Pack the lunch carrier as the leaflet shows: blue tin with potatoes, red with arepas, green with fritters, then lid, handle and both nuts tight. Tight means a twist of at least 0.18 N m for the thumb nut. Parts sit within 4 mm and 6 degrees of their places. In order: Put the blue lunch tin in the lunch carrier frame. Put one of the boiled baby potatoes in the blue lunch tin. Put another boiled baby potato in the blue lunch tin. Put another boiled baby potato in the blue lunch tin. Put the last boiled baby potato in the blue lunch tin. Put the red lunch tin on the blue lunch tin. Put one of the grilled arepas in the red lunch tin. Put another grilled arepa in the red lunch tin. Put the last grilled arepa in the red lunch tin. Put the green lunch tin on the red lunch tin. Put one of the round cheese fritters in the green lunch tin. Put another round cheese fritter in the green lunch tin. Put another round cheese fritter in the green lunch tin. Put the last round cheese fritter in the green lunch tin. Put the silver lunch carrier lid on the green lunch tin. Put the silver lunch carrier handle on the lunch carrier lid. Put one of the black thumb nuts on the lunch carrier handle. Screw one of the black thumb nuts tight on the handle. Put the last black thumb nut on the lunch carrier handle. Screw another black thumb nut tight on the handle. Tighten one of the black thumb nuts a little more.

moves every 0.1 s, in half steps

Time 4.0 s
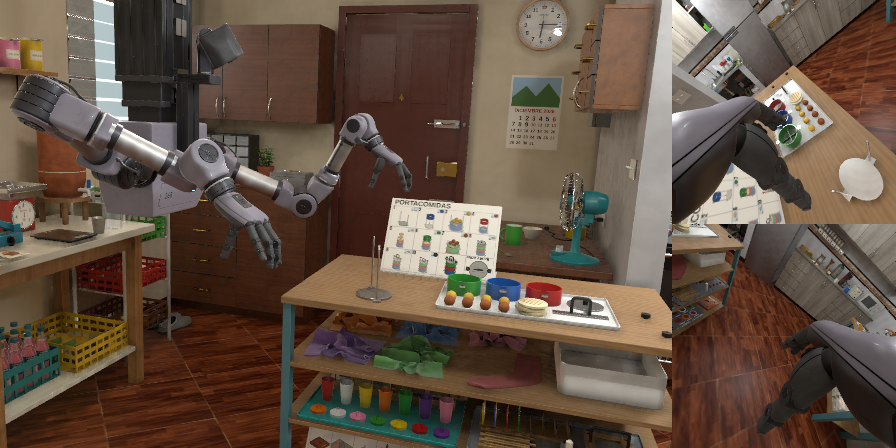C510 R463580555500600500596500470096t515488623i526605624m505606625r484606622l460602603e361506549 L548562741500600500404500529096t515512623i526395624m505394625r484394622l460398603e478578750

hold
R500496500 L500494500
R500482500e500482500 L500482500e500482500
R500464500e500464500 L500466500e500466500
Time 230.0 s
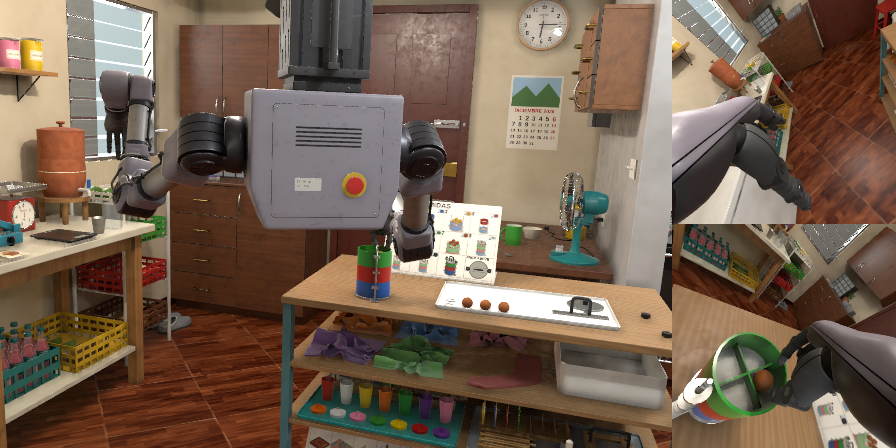C510 R545605733507599513438494579020t515522624i523570626m505543572r489540564l473537558e557585632 L360542670500600500523500403096t515512623i526395624m505394625r484394622l460398603e388558605

R547446481494504505500r500500502l500500501
R572492472490504508500l500500501
R587530465488506511500m500500501r500500501l500500501
R591542463488506511500
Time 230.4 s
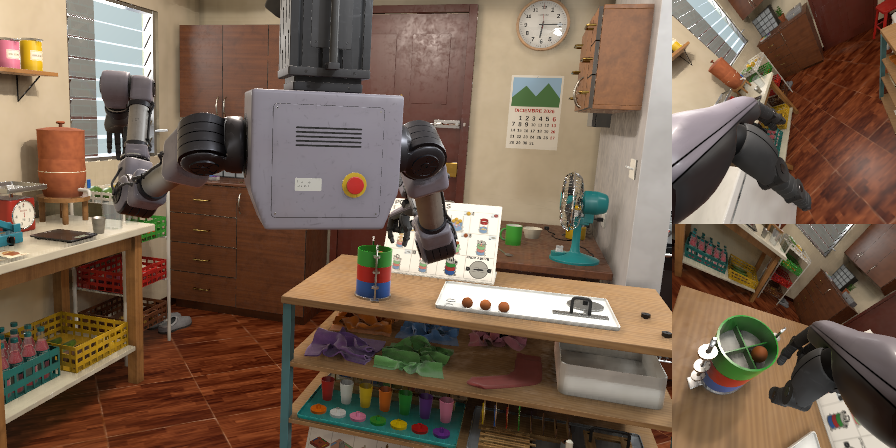C510 R560605726501600506442496581020t515522624i523570626m505543574r489540566l473537559e571584630 L360542670500600500523500403096t515512623i526395624m505394625r484394622l460398603e388558605

R591540463488508511500
R591540463489508512500
R591540463489506512500
R593542464488506511500
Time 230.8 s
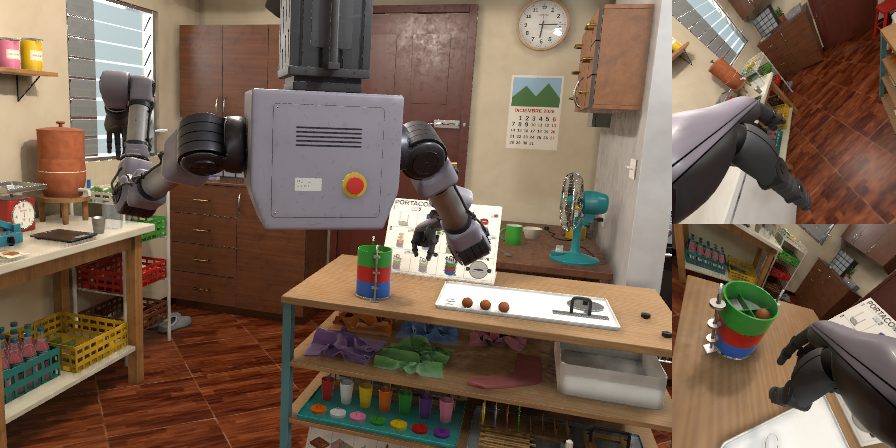C510 R579613718493600498446498584020t515522625i523570626m505543574r489540566l473537559e590582621 L360542670500600500523500403096t515512623i526395624m505394625r484394622l460398603e388558605

R590540465488508511500
R591542463490508510500
R591540463490506510500
R593542464488506511500
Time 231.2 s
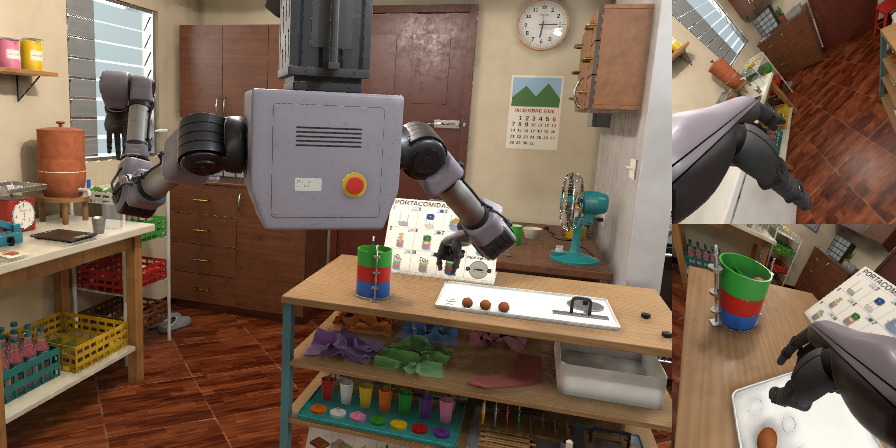C510 R598622710485598491450501587020t515522625i523570626m505543574r489540566l473537559e603576615 L360542670500600500523500403096t515512623i526395624m505394625r484394622l460398603e388558605

R589542466489506509500
R580542468492506509500
R561542474493506507500
R533540487
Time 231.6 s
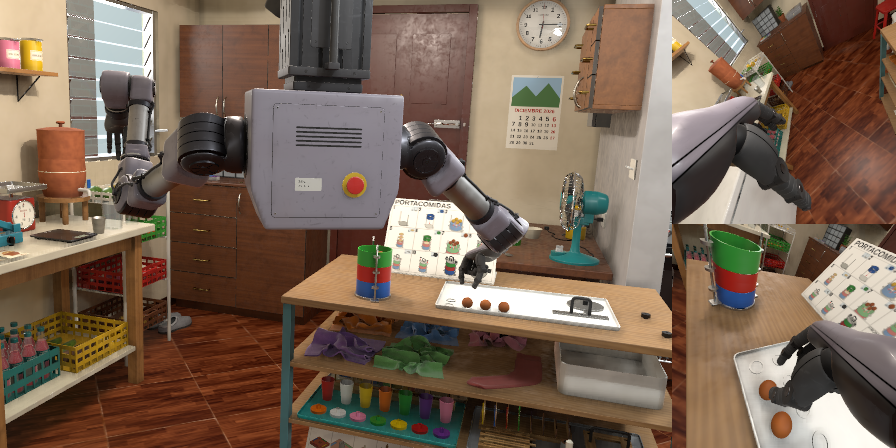C510 R612630703478597486454503589020t515522625i523570626m505543574r489540566l473537559e607571615 L360542670500600500523500403096t515512623i526395624m505394625r484394622l460398603e388558605

R508532496
R500518500
hold
hold
hold
